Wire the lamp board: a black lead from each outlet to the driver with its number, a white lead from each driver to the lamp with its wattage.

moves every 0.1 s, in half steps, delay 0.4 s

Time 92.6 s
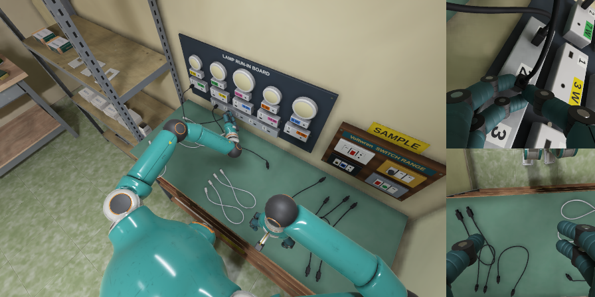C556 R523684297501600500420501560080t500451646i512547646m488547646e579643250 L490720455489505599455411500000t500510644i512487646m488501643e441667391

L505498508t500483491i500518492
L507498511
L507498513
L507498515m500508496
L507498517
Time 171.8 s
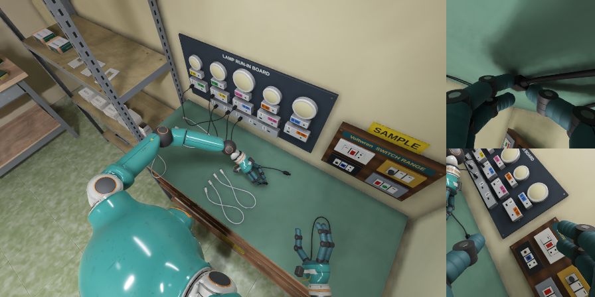C556 R554690301501492600554416493079t500452646i512547647m488548647e533630210 L529750375567562459526533591007t500512643i512486646m488491644e419690402

Lt500497499
hold
hold
L498490500t500495498i500508497m500501500
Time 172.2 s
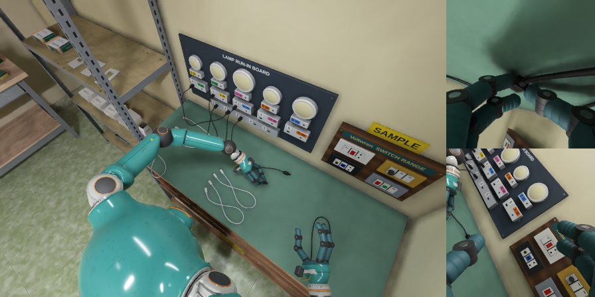C556 R554690301501492600554416493079t500452646i512547647m488548647e533630210 L529750375567562459526533591006t500512644i512486646m488492644e419690402

L496480500t500494498m500502500e495474508
L492468501502496502500i500509497e493456512
L485458509504492502500e487442515
L481444521506488504500e483418519
L474434534510482507500i500510497m500501500e481398517
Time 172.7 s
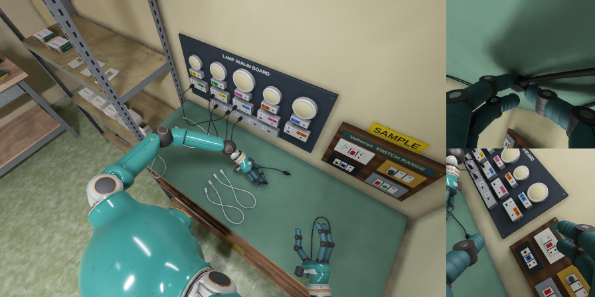C556 R554690301501492600554416493079t500452646i512547647m488548647e533630210 L529749375567562459526533591006t500512644i512486646m488492644e419688402

L469428546509478509500e477388508
L466422556509476509500t500493498i500511496m500502499
L466428560507474511500t500492497i500512495
L466434562507470511500m500502499
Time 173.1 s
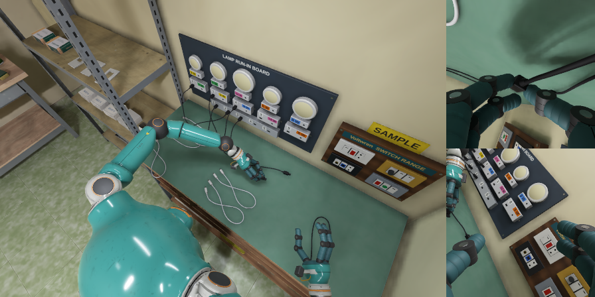C556 R554690301501493600554416493079t500452646i512547647m488548647e533630210 L526738379568565466518530594005t500512644i512486646m488494644e415671406

L468436562505468510500t500492497i500513495
L470442560503466508500t500491497i500514495m500502500e482416477
L472452554502466506500t500490496i500515494m500502499
L477456547502464504500t500489496m500503499
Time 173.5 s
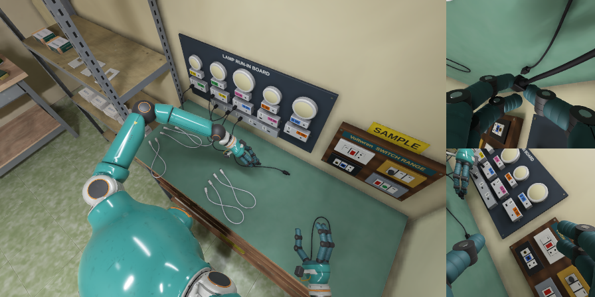C556 R554690301501492600554416493079t500452646i512547647m488548647e533630210 L518723392568572484498523597004t500511644i512486647m488495643e409647405

L481466539500464502500i500516493e498450476
L484470533498464500500t500488495i500518492m500503499e495470486
L486478529498464498500e490484493
L490480525498464496500i500519492e492492497
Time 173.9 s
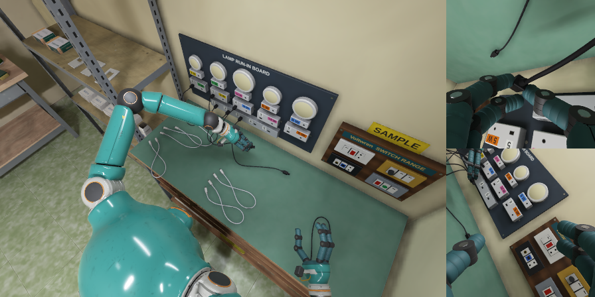C556 R554690301501492600554416493079t500452646i512547647m488548647e533630210 L512711405566575504472520594002t500510644i512486647m488497643e406631400

L491488521498464496500m500502499
L493484518500466494500
L495492514501466492500
L497494512501464490500
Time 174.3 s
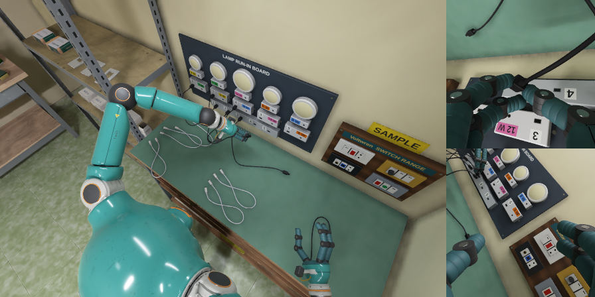C556 R554690301501492600554416493079t500452646i512547647m488548647e533630210 L508705413563575521448520583000t500510644i512486647m488499642e404627398

L499498508501464490500
L502500506501466490500
L504504506501466490500
L506504504503466490500e537504490
